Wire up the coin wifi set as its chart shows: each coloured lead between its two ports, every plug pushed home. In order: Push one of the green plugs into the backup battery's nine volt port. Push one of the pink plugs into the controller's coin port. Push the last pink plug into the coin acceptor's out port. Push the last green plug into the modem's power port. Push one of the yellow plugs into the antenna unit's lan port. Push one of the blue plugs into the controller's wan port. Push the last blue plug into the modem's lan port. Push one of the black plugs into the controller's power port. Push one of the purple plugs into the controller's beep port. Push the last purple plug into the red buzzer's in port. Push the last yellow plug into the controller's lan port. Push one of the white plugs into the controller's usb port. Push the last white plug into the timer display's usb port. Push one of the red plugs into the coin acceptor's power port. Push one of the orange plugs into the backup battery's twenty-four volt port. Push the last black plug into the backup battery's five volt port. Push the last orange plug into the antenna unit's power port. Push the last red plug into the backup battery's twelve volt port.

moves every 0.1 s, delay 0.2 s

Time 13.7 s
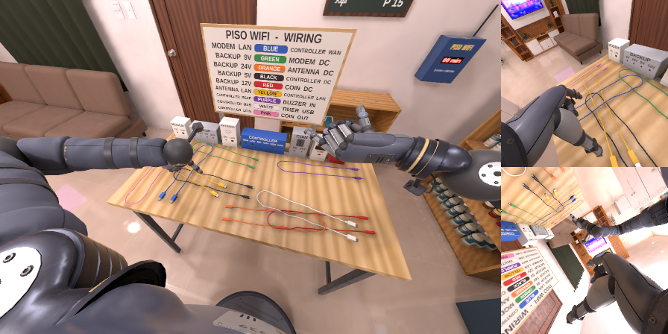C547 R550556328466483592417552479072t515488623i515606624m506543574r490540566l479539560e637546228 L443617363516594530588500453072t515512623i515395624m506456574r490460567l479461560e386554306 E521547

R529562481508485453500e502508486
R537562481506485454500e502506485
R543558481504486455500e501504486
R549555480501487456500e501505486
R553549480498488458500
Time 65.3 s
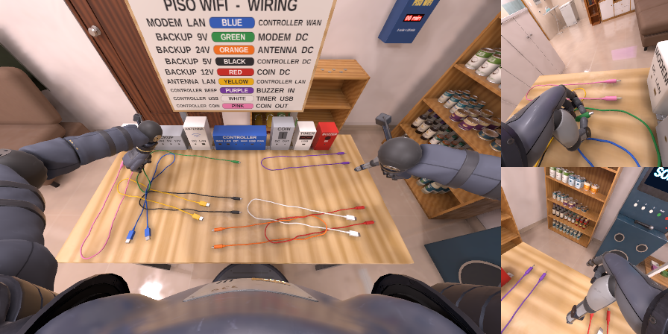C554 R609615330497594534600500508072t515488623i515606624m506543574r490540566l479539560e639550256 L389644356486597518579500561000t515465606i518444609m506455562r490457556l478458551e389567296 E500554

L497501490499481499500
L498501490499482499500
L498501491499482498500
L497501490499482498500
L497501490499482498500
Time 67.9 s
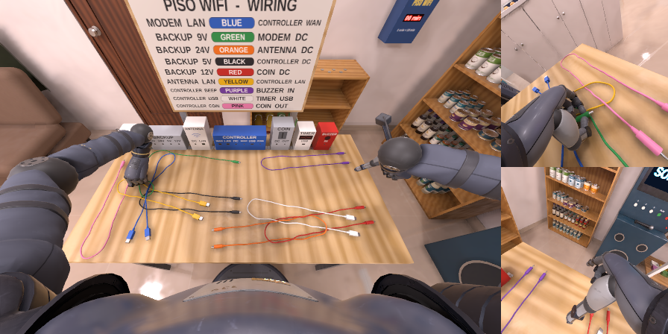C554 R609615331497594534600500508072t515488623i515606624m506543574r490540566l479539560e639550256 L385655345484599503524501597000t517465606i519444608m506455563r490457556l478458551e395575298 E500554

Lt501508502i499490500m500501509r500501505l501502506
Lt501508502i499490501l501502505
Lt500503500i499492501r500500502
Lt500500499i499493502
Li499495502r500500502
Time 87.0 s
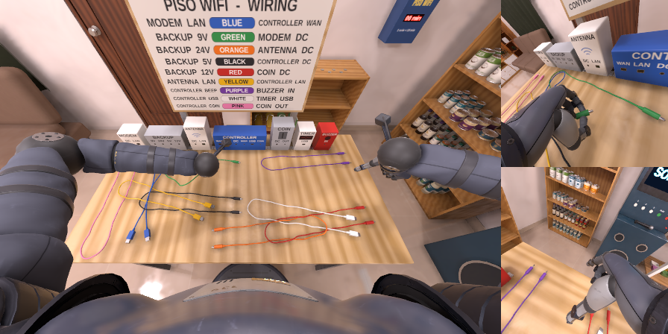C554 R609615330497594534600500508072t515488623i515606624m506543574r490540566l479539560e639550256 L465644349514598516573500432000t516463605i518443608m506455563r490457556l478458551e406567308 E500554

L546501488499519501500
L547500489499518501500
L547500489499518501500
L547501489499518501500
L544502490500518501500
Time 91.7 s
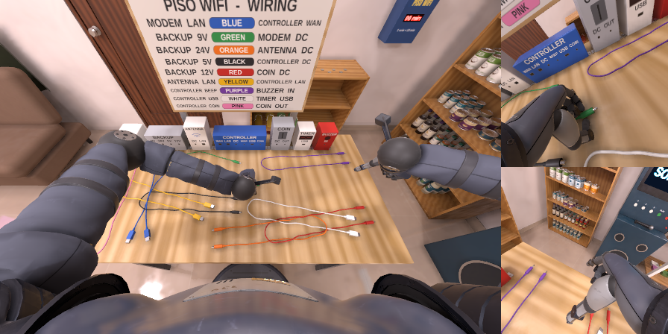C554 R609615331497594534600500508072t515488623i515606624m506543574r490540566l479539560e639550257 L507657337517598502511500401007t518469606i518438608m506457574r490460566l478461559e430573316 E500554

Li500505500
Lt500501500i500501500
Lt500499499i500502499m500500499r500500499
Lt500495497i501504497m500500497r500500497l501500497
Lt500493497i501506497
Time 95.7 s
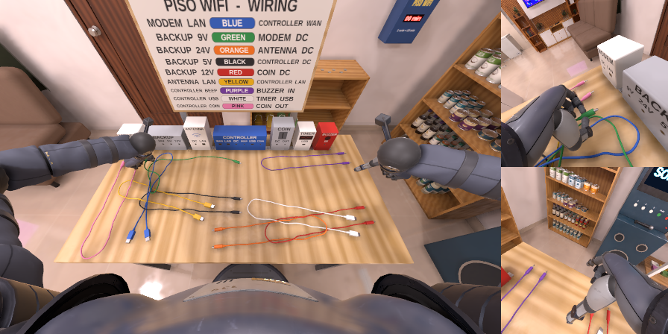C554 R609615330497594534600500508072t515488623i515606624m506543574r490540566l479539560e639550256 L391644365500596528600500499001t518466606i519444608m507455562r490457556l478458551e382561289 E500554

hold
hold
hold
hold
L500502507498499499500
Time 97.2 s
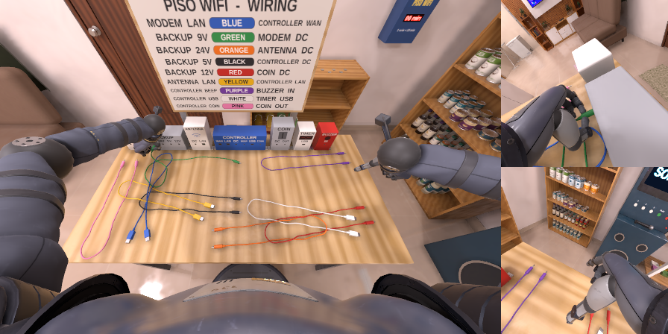C554 R609615330497594534600500508072t515488623i515606624m506543574r490540566l479539560e639550256 L391647381500599517600500504001t517466606i519444608m507455562r490457556l478458551e398566303 E500554

hold
Lt501493497i501507496
Lt502492496i502508495
Lt502489495i502511494m500500501
Lt503484491i504516490
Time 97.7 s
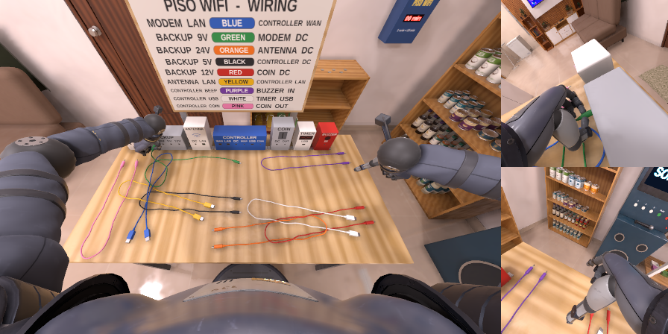C554 R609615331497594534600500508072t515488623i515606624m506543574r490540566l479539560e639550257 L391647382499599517600500504001t517466606i519444608m507455562r490457556l478458551e398566304 E500554

L501499502t503481489i504518487
L501499504t503480489i504518487
L502499506
L502499507m500500499
L502499509i504519487
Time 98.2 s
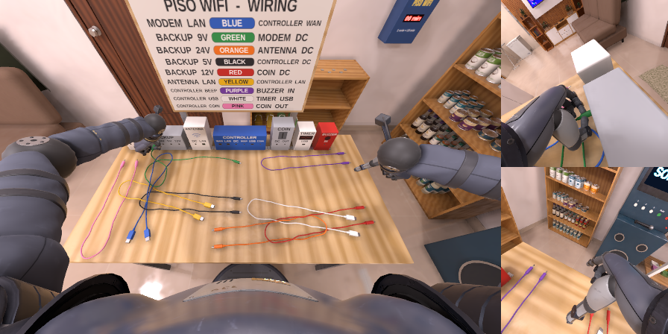C554 R609615331497594534600500508072t515488623i515606624m506543574r490540566l479539560e639550257 L391647382499599517600500504000t517464606i519445608m507455563r490457556l478458551e399566304 E500554

L502499510
L503499510
L503499511
L503500511
L503500509
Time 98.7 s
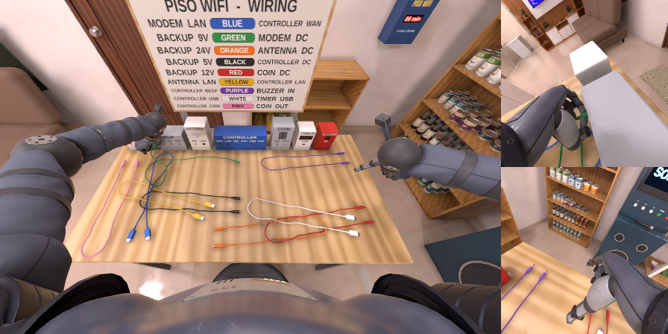C554 R609615331497594534600500508072t515488623i515606624m506543574r490540566l479539560e639550257 L392647385499599517600500504000t515464606i519444608m507455562r490457556l478458551e402567306 E500554

L503499508
hold
hold
L503499504t504490495i502511494
L503499501t501500500i500501500
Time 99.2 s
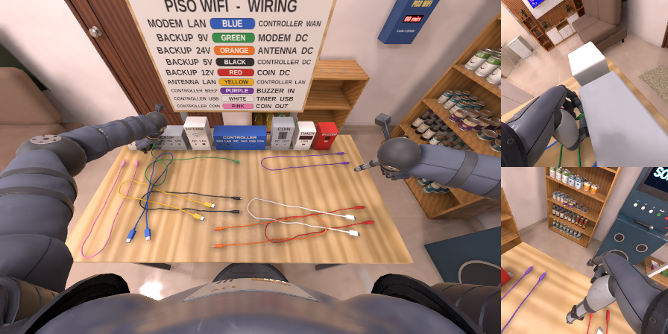C554 R609615331497594534600500508072t515488623i515606624m506543574r490540566l479539560e639550257 L392647385499599517600500505000t514464605i519444608m507455562r490457556l478458551e402567307 E500554

Lt500502500i500499500
L502499502t500503500i500498499
L502496501t500504500i500498499
L501492498t500507501i499493499m500501503r500501502l500501501
L496484494t501504501i499493499m500501506r500500504l500500503
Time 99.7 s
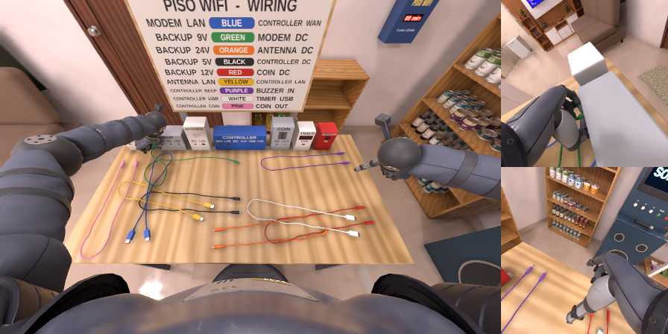C554 R609615330497594534600500508072t515488623i515606624m506543574r490540566l479539560e639550256 L392647385499598517600500504004t515466606i518441609m507455562r490457556l478458551e401567305 E500554

L490477490500499500500t502502500r500501504l500501503
R499499500 L480477484t502500500i500499500m500500506l501502506
L472481479499498500500m500500506r500503504
L464489475499498500500t501500500r500502504l500500503
R501500499 L462496472500498499500r500501504l500500502
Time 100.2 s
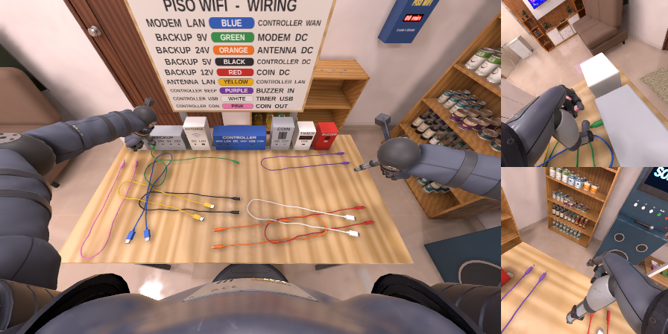C554 R609615331497594534600500508072t515488623i515606624m506543574r490540566l479539560e639550257 L384636378499598517600500505011t517472606i517434608m507456571r490459561l478461557e391560299 E500554

L460502471500498499500m500500501
L461505472500498500500r500500502
R500500500 L465513475500498500500e485499479
L471520479500498500500e491501487
L480520486l501500500e495505491
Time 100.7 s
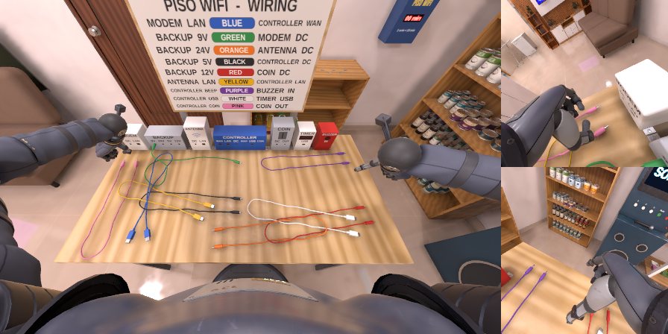C554 R609615330497594534600500508072t515488623i515606624m506543574r490540566l479539560e639550256 L364638364499599517600499509011t517471606i518434608m507456574r490460566l478461559e379558285 E500554

L488516491e498506496
L494508495
L498502498
hold
hold
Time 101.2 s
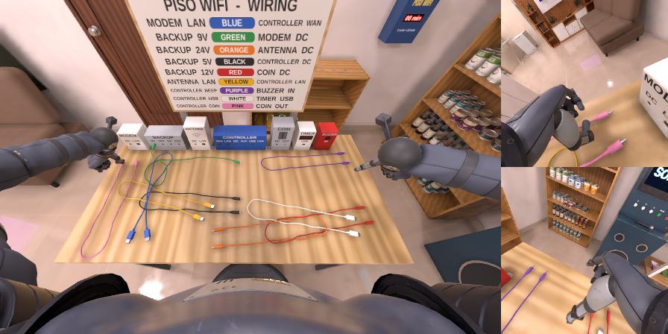C554 R609615330497594534600500508072t515488623i515606624m506543574r490540566l479539560e639550256 L358645360499599517599499510011t517471606i518434608m507456574r490460566l479461559e377560283 E500554

L499507505
L498514509500501500500
L498519512500502500500
L498520512500503501500
L499518507
L500515502
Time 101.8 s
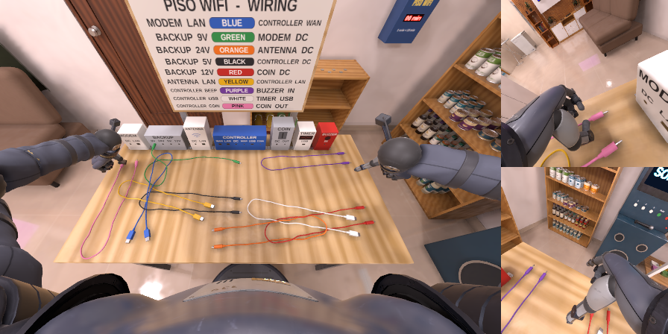C554 R609615330497594534600500508072t515488623i515606624m506543574r490540566l479539560e639550256 L357650363499599517600499509011t517471606i518434608m507456574r490460566l479461559e380563286 E500554

L500511500500500500500
L500509500
hold
hold
L500503500
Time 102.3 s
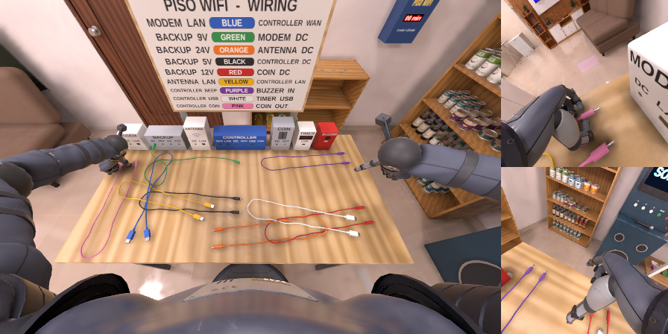C554 R609615330497594534600500508072t515488623i515606624m506543574r490540566l479539560e639550256 L357657365499599517600500507011t517471606i518435608m507456574r490460566l479461559e384567290 E500554

hold
Lt500496501i500504501
hold
Li500505500
Lt500497500i501505500
Li501505500
Lt500498500i500505500
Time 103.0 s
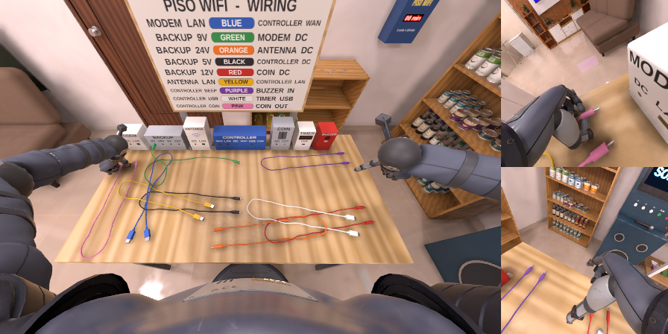C554 R609615331497594534600500508072t515488623i515606624m506543574r490540566l479539560e638550257 L357657365499599517600500507006t517468606i518438608m507456574r490460566l479461559e384568290 E500554

Li499500500
Lt500499499i500502499r500500499
Lt501496498i501504498m500500497r500500497l500500498
Lt501494497i501507497
Li501506497m500500497r500500497l501500497
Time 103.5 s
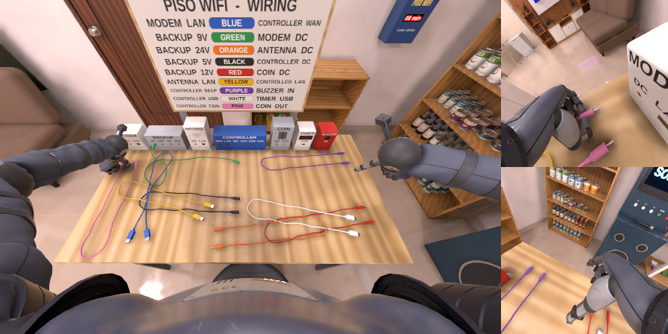C554 R609615330497594534600500508072t515488623i515606624m506543574r490540566l479539560e638550256 L357657365499599517600500507002t517466606i518442607m507456574r490460566l479461559e384568290 E500554

Lt500494498i501507498m500500497r500500497
Lm500500497r500500497l501499498
Lm500500497r500500497l500500498
Lt501494497m500500497r500500497l500500498
L501502499t501492497i502508496m500500497l500500498
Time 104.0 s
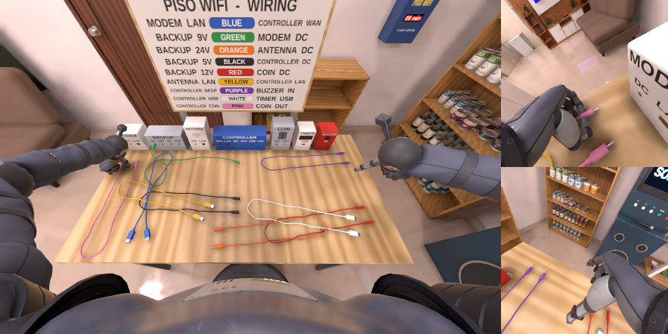C554 R609615331497594534600500508072t515488623i515606624m506543574r490540566l479539560e639550256 L357657365499599517600500507000t518465605i519444607m507456569r490460561l479460556e384568290 E500554

L501499499t501490495i502510494m500500497r500499498l500499498
L501494499m500500497r500499498l500499498
L502486498t501490496i501509495m500499498
L506480494t501494498i501506498r500499499l500499499
L515480485t501495498i501505498l500499499
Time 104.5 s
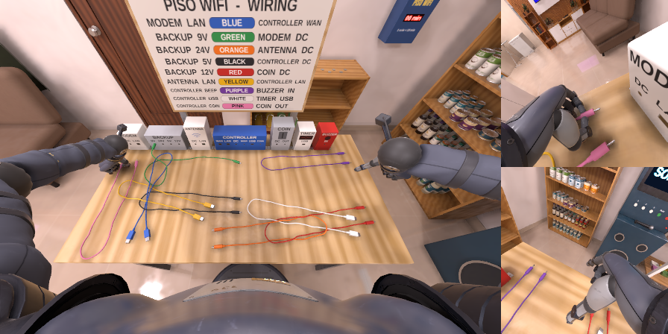C554 R609615330497594534600500508072t515488623i515606624m506543574r490540566l479539560e639550256 L357655364499599517600500507000t517465605i519444607m507456563r490460557l478459552e383566288 E500554

L524482476r500499499
L531485469t501494497i502507496r499499499
L535486465t501493497i502508496r499498499
L537487464t501492496i502509495
L537487464t501490495i501510494
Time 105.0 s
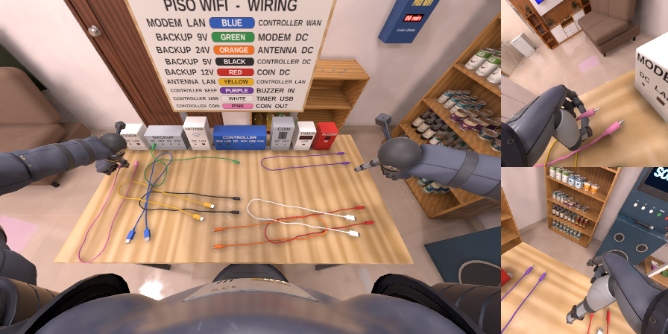C554 R609615330497594534600500508072t515488623i515606624m506543574r490540566l479539560e639550256 L368646353499599517600500507001t518465606i519444608m507455563r490458556l478458551e374559278 E500554

L537488464t501489495i500511494
L537488464i500511493
L536488465
L533488468
L526491475
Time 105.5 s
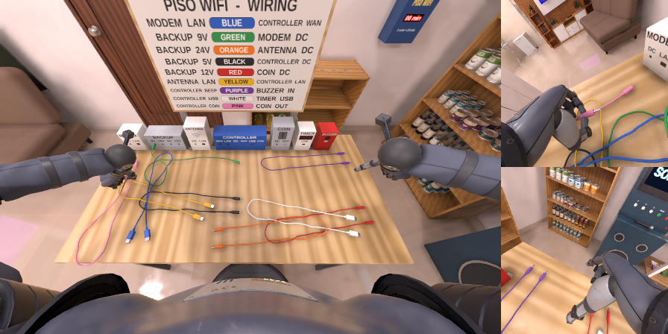C554 R609615330497594534600500508072t515488623i515606624m506543574r490540566l479539560e639550256 L386640336499598517600500507000t517465606i519444608m507455563r490457556l478458551e371557271 E500554

L517495483t504489494e500496501
L508498492e500497501
Lt504492496i497507495
Lt503496498i496505497
hold
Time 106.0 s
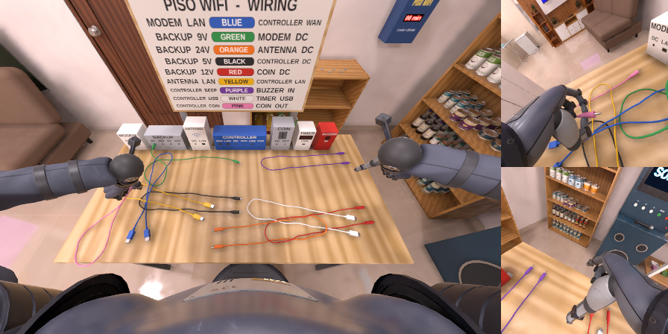C554 R609615330497594534600500508072t515488623i515606624m506543574r490540566l479539560e639550256 L397635325499598517600500507000t516465606i523445608m507455563r490457556l478458551e370556269 E500554

Lt502495498i500505497
hold
hold
B500500493
B500500482
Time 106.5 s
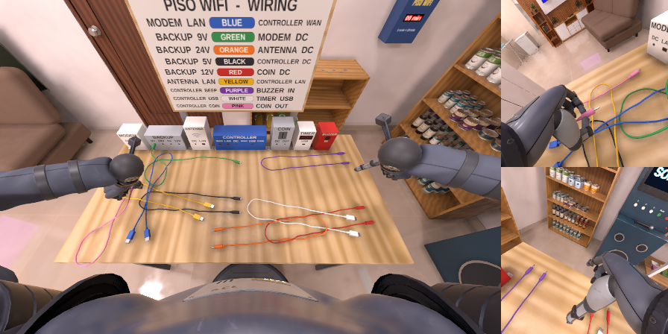C554 R609615330497594534600500508072t515488623i515606624m506543574r490540566l479539560e639550256 L397635325499599517600500507001t519466606i519444608m507455563r490457556l478458551e370556269 E500554

L501500500 B500500468
R502500499 B500500455
L502499501 B500500444
B500500436
B500500429
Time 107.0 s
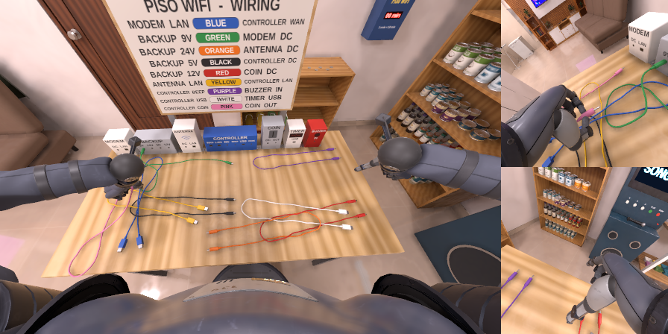C554 R609615330498594534600500508072t515488623i515606624m506543574r490540566l479539560e639550256 L397636325499599517600500507001t519466606i519444608m507455563r490457556l478458551e370556269 E500554

R500500499 L500500500 B500500424
L501500500 B500500422
B500500423
B500500426
B500500431
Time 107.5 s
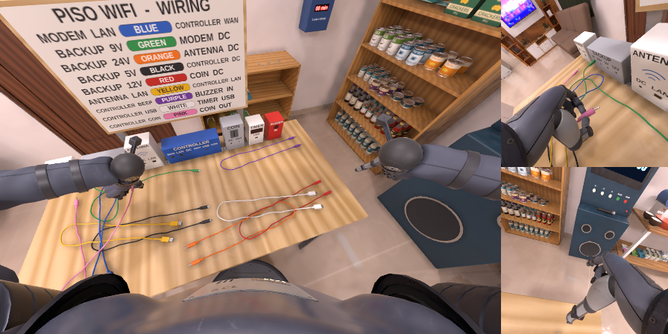C554 R610615330497594534600500508072t515488623i515606624m506543574r490540566l479539560e639550256 L397635325499599517600500507001t519466606i519444608m507455563r490457556l478458551e370556269 E500554

B500500438
L499500499t499495498 B500500448
B500500459
R499500501 B500500471
L499500499 B500500484
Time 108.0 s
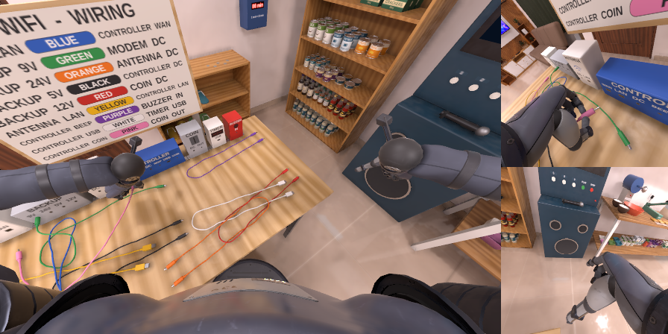C554 R609615330497594534600500508072t515488623i515606624m506543574r490540566l479539560e639550256 L397635325499599517600500507001t519466606i519444608m507455563r490457556l478458551e370556270 E500554

R498500501 L498500499
hold
hold
hold
hold
